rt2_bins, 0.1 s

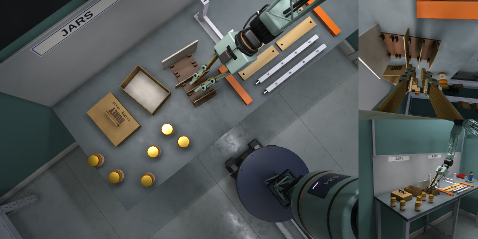R 724 139 110, 6 69 -72, -100 9 0, 22. Camera 577 350 1104, 8 -6 -99, -61 -80 0

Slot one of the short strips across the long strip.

0 129 130 123 128 128 128 223
